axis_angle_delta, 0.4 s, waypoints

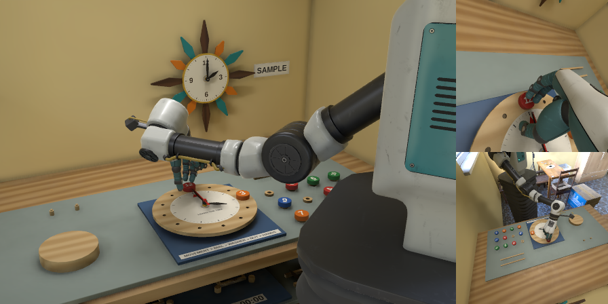R 594 -312 78, 0 0 -100, 17 -99 0, 38, tips 14 21 124, 24 74 125, 6 74 126, -10 41 66, -22 39 60. Base. Camera -30 601 590, 45 -82 -37, -88 -48 0

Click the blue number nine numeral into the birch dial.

position: -1.7 -0.9 0.1; rotation: 0.02 0.02 1.00 5.3; gripper: 4.4; thumb: 0.1 -0.4 0.0; index: 0.0 0.3 0.0; middle: 0.0 0.2 -0.1; ring: 0.0 0.0 0.0; little: 0.1 0.0 -0.1
base: 0.0 0.0 0.0
